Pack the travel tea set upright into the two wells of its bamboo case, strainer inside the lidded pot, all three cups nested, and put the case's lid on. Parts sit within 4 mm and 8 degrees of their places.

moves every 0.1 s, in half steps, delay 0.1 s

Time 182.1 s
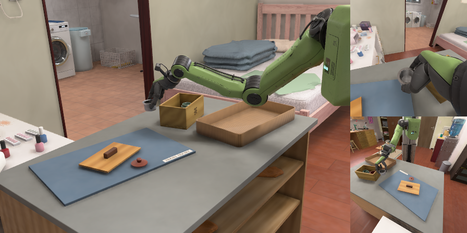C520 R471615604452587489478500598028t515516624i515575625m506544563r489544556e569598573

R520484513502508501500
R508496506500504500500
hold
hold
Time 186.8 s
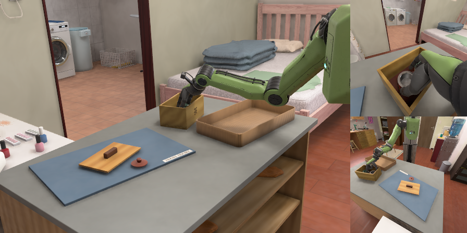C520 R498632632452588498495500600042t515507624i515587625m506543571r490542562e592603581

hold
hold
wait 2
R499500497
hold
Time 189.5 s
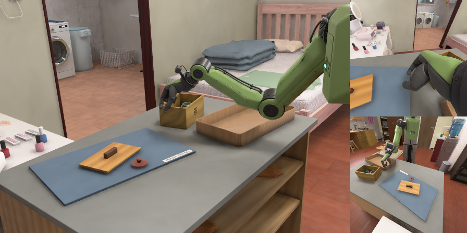C520 R481617584453585477455500589014t515526624i516566625m506543574r490540565e581610559

R465514401497474501500
R465516401497474503500
R465520401498476504500
R466524404497476503500
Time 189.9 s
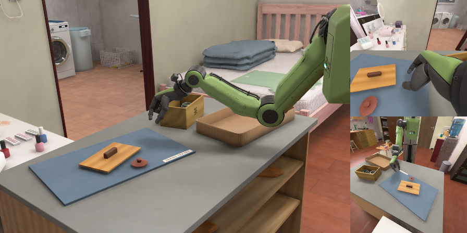C520 R474621563457584466438500579017t515524624i515569625m506544574r490540566e576611545

R466528404497478503500
R467534407497478503500
R471542417499482502500
R476546430497486501500
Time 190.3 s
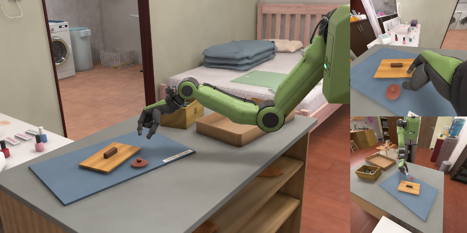C520 R466628542462583458426500567017t515524624i515569625m506544574r490540566e573610534

R485546454497492501500
R493538477499496502500
R498522490
hold
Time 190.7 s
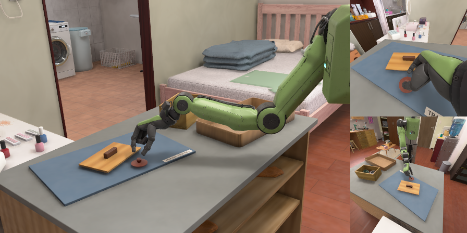C520 R463637534464582455422500563017t515524624i515569625m506544574r490540566e573610531

R500500500
hold
R500502500
R502514501
R503526499
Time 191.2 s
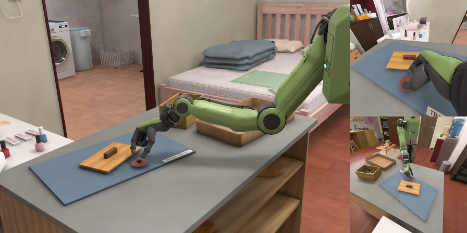C520 R463637534464582455422500563017t515524624i515569625m506544574r490540566e573610531

R501530498
R500522500
R500512500
hold
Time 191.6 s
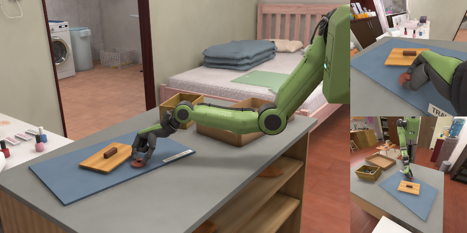C520 R464643533464582456423500563017t515524624i515569625m506544574r490540566e574610531

R500502500
hold
Rt500505500i500496500
Rt500506500
Ri500495500
Rt499505500i500495500
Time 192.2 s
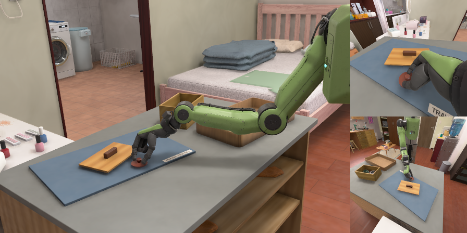C520 R464643533464582456423500563014t516527625i515568626m506544574r490540566e574610531

Rt499505500i500494500
Rt499505500i500494500
Rt499506499i500493499
Rt499506499i501492499
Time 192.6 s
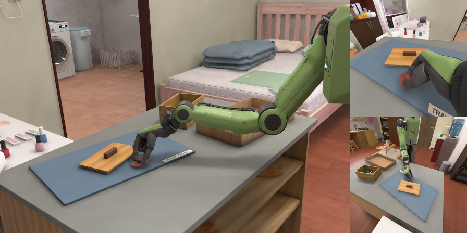C520 R463642533464582456423500563007t516531625i515563626m506544574r490540566e574610531

Rt499503499i500496499
Rt500507498i501493498m500500499r500501499
Rt500511496i501489496m500500497r500500497
Rt500514496i502487496
Rm500500497r500500497
Rm500500497r500500497
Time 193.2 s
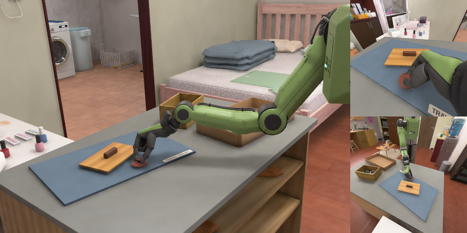C520 R463642533463582456423500563005t516533625i515560626m507544572r490540563e574610531

Rm500500497
Rm500500497r500501497
hold
R500502500m500500497r500501497
R502488501
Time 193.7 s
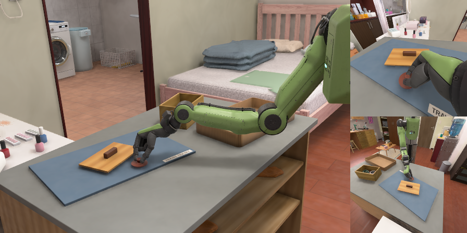C520 R463642533463582456423500563004t516533625i516561626m507544568r490541559e574610531

R502468505498502499500t501513496i502487496m500500497r500501498
R506444522499504502500t501509497i501490497m500500497
R514430543500508500500t501506498i501493498m500501499r500501500
R523432562500514500500m500500501r500500501
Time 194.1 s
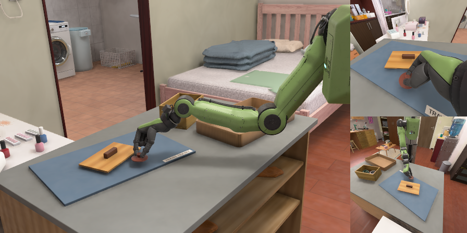C520 R464636536463582456424500565005t515533625i515561626m507544564r490542556e574610532

R528442576500518500500t501508498i501492498
R531454584500520500500t501510497i501491497
R531460588500522500500t501511497i501489497m500501499r500501499
R532466591500524500500t502512497i502488496
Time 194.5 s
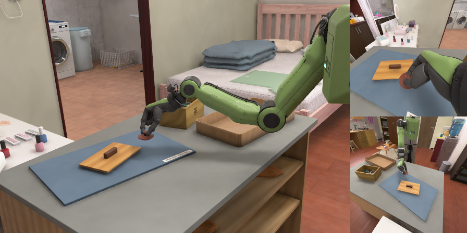C520 R470623551458582461432500574005t515533624i515561626m507544565r490542557e576611540

R532472591500526500500t502513496i502487496m500501498
R533476593500526500500t502511497i502489497
R534478596500528500500t500507498i501493498
R534482596500528500500t500506498i501494498m500499502r500499501
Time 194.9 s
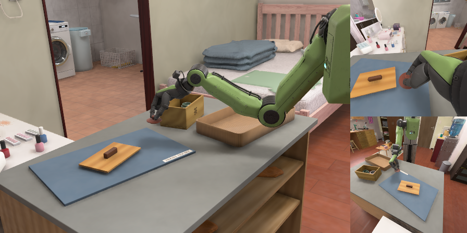C520 R477616572451582470448500585005t516533625i515561626m507545563r490543556e579611553

R535484594500528500500r500499502
R534486596500528500500m500499503
R534490596501528498500r500500502
R534494596501528498500
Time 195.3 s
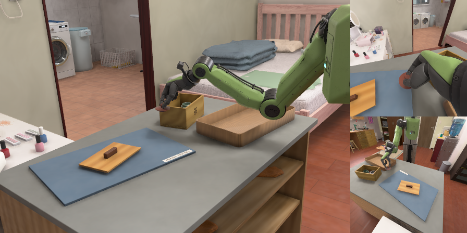C520 R484613593445581481467500594005t516532624i516561626m507544565r490542558e584609566

R534494596500528500500
R534500598500528500500
R534504596500526500500
R533512589500524500500
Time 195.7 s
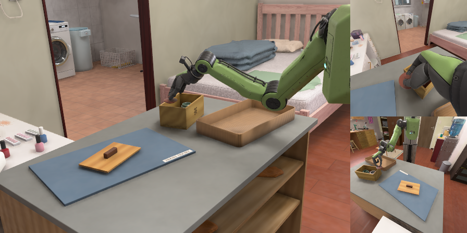C520 R492613616443582494491501600005t515532624i516561626m507544566r490542559e590603579

R529520578500520500500
R521528553500512500500
R512528527
R506518511t502507499
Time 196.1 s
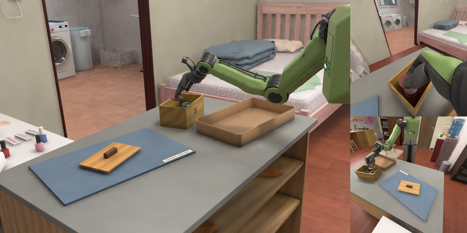C520 R498618631442582501503501600005t515532624i516561626m507544566r490542559e593602583

hold
R502500501500500500500
hold
R501502498
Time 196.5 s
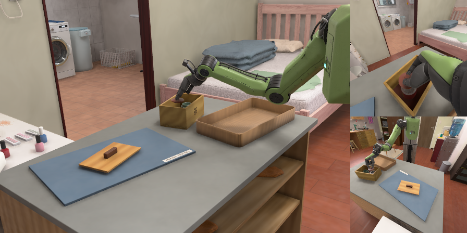C520 R498619632442582502503500600005t517533625i516561626m507544566r490542559e593602584

R503518499500498500500
R503532499502496501500
R502532501
R500524500500498500500
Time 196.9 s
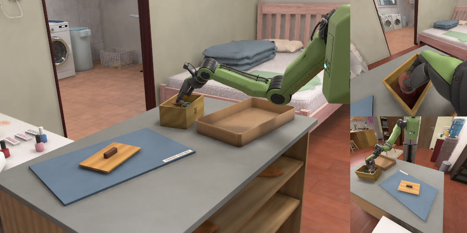C520 R498624632442582501501500600005t517533625i516561626m507544566r490542559e595603583

R501518498500498500500
R501514498t500506498
R500512500
R500512500500498500500
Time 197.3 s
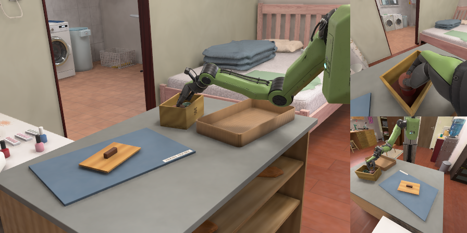C520 R499627632442582500500500600005t517533625i516561626m507544566r490542559e596604582

R500512500
R498510499
R498506499
hold
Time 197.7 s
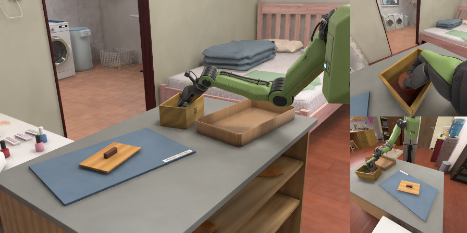C520 R498630632442582499499500600005t516532625i516561626m507544566r490542559e596604582

R501500498
hold
Rt500505499i500495499
R500500500t500502500i500498500
Rt500499500i500501500
Rt500498500i500502500
Rt501497500i500503500
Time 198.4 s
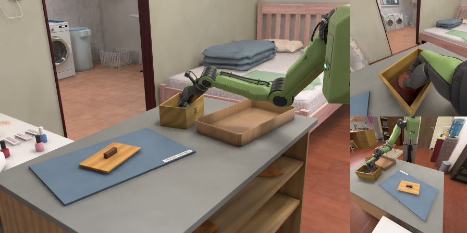C520 R498630632442581499499500600007t516531625i515562626m507544566r490542559e596604582

Rt501496500i500504500
Rt500494500i500507500m500499503r500499503
Ri500505499m500498504r500499504
Rm500498504r500499505
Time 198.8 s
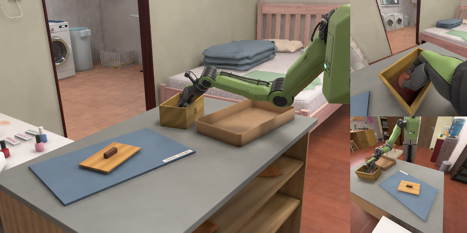C520 R498630632442582499499500600016t516525625i515569626m507543569r490541562e596604582

Rt499499500m499501505
Rr500499502
Rm500501502
Rm500500501r500500501
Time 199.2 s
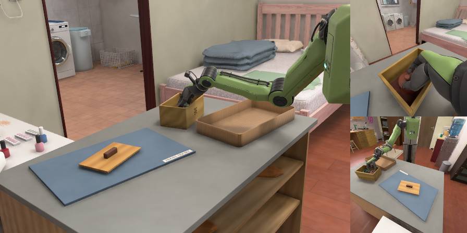C520 R498630632442581499499500600018t515524625i516570625m506543574r490540566e596604582

Rm500500501
hold
R500498500
R500486500
R500472500500502500500
R501468498500504500500
R501472498
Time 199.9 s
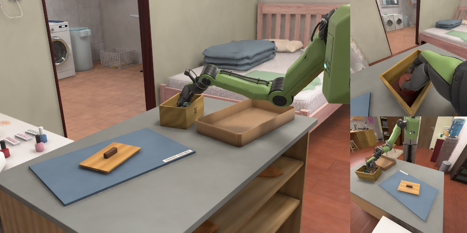C520 R498627632442581500500500600018t515524625i516570625m506543574r490541566e596604582

R500482500500502500500
hold
hold
hold
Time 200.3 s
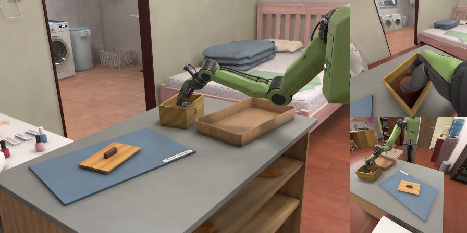C520 R498623632442581501502500600018t515524625i516570625m506543574r490541566e595603583

R506480501500504500500t500492499i500508500
R518462504500508500500t500483499i500516500
R544456509501516503500t500482499i499517500
R569462511499524502500t500488500
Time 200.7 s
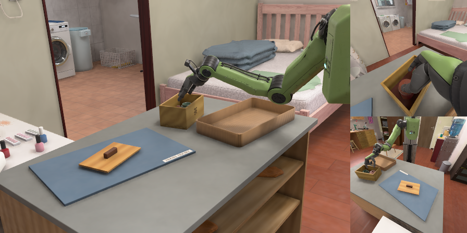C520 R501618632442581504506500600035t515512624i515582625m506543574r490541566e596602584

R585474515499530502500t500495500
R589486517499532502500i500501500
R583496515501530503500
R571500512501528503500
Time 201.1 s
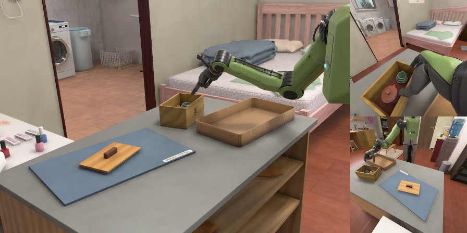C520 R520613636443580517528500596047t515504624i515589625m506543574r490541566e608601591

R552502510500522500500
R534500506500514500500
R518500504501508498500
hold
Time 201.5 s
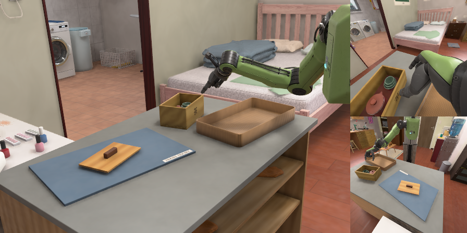C520 R530613638445579525541500591047t515504624i515589625m506543574r490541566e616598595

hold
R498500499500500500500
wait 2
B500500502
B500500508
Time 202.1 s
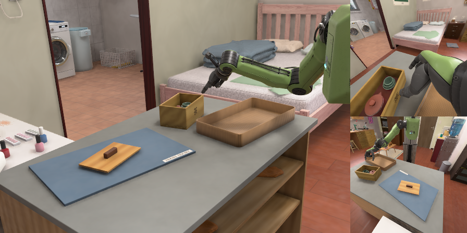C520 R530613638445580525542500591047t515504624i515589625m506543574r490541566e617598595

B500500517
B500500526
B500500535
R499500497 B500500543
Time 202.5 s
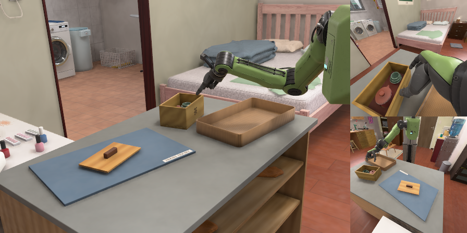C520 R522613632444580522536500593047t515504624i515589625m506543574r490541566e612598594

B500500551
R498500499500500500500 B500500557
R498500499 B500500563
B500500568
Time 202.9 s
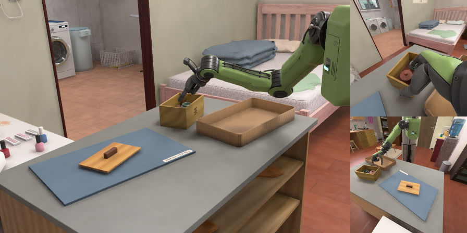C520 R500613612441580512521500598047t515504624i515589625m506543574r490541566e596598590

B500500573
R499498497 B500500577
B500500579
B500500581
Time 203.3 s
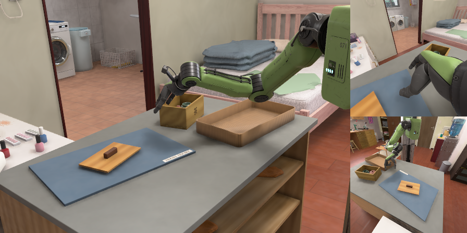C520 R475613579440580499498500600047t515504624i515589625m506543574r490541566e574598579

B500500582
B500500581
B500500580
B500500578
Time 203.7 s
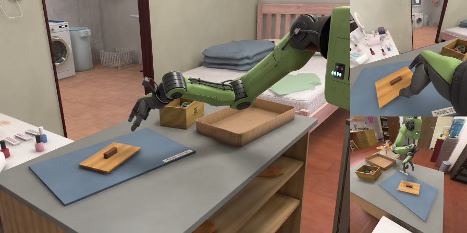C520 R457613538442580484474500597047t515504624i515589625m506543574r490541566e553598562

B500500574
B500500569
B500500564
B500500559
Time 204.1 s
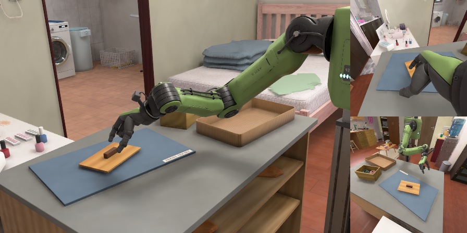C520 R450613498447580472453500588047t515504624i515589625m506543574r490541566e538598543

R502500501 B500500552
B500500545
B500500536
R500500500 B500500528
